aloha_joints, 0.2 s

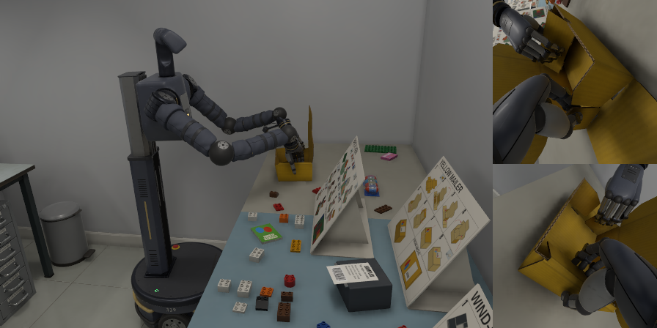R joints 58 29 -61 77 84 -63 -58, 599 -87 52, 20 -1 -98, 2 100 -1, 46, tips 15 20 124, 20 82 125, 4 81 124, -13 74 121, -27 75 109. L joints 36 22 -27 86 60 -69 -77, 620 121 53, 51 -2 -86, 2 100 -1, 0, tips 16 -45 121, 20 -57 125, 5 -56 124, -13 -55 122, -28 -54 109. Torso joints 682. Base. Camera 550 -1775 726, -9 93 -36, 100 8 -5
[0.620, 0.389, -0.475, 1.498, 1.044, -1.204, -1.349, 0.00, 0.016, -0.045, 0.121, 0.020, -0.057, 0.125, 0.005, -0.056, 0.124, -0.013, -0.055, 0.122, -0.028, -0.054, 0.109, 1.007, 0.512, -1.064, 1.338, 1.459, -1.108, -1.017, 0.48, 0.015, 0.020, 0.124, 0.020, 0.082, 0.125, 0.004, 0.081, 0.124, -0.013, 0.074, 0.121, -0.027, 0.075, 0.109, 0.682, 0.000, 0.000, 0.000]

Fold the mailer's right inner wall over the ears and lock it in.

[0.524, 0.396, -0.457, 1.559, 0.981, -1.066, -1.425, 0.00, 0.020, -0.078, 0.101, 0.020, -0.033, 0.114, 0.004, -0.045, 0.119, -0.011, -0.046, 0.117, -0.028, -0.053, 0.109, 1.001, 0.496, -1.090, 1.283, 1.432, -1.116, -1.030, 0.32, 0.015, 0.022, 0.123, 0.021, 0.073, 0.125, 0.004, 0.078, 0.125, -0.013, 0.073, 0.121, -0.027, 0.075, 0.109, 0.682, 0.000, 0.000, 0.000]
